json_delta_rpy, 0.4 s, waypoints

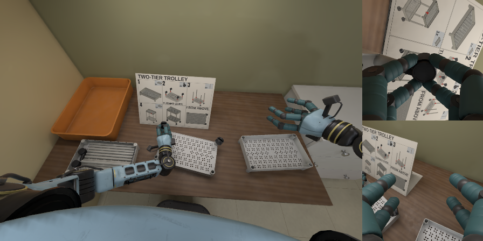R 471 -288 364, 75 52 -41, 57 -82 0, 69, tips 19 -43 131, 19 43 131, -19 43 131, -19 -43 131. L 499 151 102, 95 25 -19, 12 27 96, 12, tips 19 15 129, 19 -13 130, -19 -7 129, -19 7 129. Base. Head 8 56. Camera 122 9 749, 55 8 -83, 14 -99 0

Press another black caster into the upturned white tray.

{"right": {"position": {"x": 0.1, "y": 0.4, "z": 0.1}, "thumb": {"thumb_x": 0.0, "thumb_y": -0.2, "thumb_z": 0.0}, "index": {"index_x": 0.0, "index_y": 0.4, "index_z": 0.0}, "middle": {"middle_x": 0.0, "middle_y": 0.4, "middle_z": 0.0}, "ring": {"ring_x": 0.0, "ring_y": -0.4, "ring_z": 0.0}}, "left": {"position": {"x": -9.6, "y": -3.4, "z": -4.0}, "rotation": {"roll": 2.2, "pitch": -9.5, "yaw": -0.2}, "grip": 0.00, "thumb": {"thumb_x": -2.2, "thumb_y": -27.8, "thumb_z": -16.9}, "index": {"index_x": 3.0, "index_y": 41.9, "index_z": -36.9}, "middle": {"middle_x": 4.0, "middle_y": 30.0, "middle_z": -21.0}, "ring": {"ring_x": 4.0, "ring_y": -28.0, "ring_z": -18.0}}, "base": {"forward": -0.3, "left": 0.3, "turn_left": 0.0}}
